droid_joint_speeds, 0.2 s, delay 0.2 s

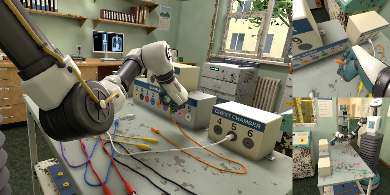R joints 16 26 94 7 -82 91, 526 -425 881, 40 33 -86, 19 -94 -27, 0, tips 17 36 105, 18 57 107, 7 45 63, -10 43 56, -22 42 51. Torso joints 372. Base. Camera -163 -525 1109, 93 25 -27, 28 -96 8

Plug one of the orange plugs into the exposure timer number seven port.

[0.19, -0.17, -0.20, -0.22, -0.29, 0.88, 1.00, 0.000, 0.000, 0.000, 0.000, 0.000, 0.000, 0.000, 0.000, 0.000, 0.000, 0.000, 0.000, 0.000, 0.000, 0.000, 0.000, 0.000, 0.000, 0.00]
